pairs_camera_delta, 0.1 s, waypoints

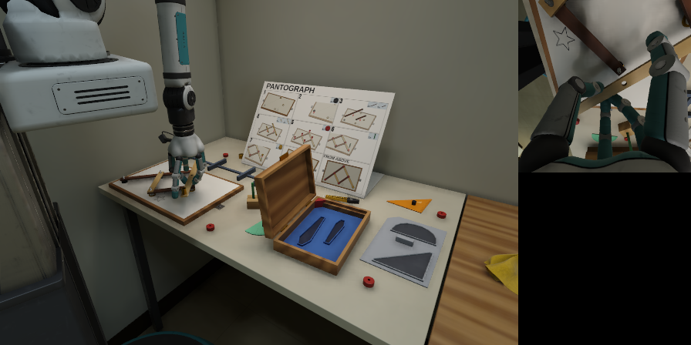R -212 23 927, 2 90 43, 100 -4 3, 12, tips 0 -15 145, 90 -29 145, 7 12 144, -7 12 144, -89 -29 145. Base. Camera 1266, -2 -90 -43

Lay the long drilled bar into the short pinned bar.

position x=+1 y=+4 z=+2 rotation rx=-0.1 ry=-0.3 rz=-0.1 grip=-1 thumb thumb_x=+0 thumb_y=+30 thumb_z=-24 index index_x=+0 index_y=+0 index_z=+0 middle middle_x=-5 middle_y=-24 middle_z=-16 ring ring_x=+5 ring_y=-26 ring_z=-17 little little_x=+0 little_y=+0 little_z=+0 | base forward=+0 left=+1 turn_left=+0.0
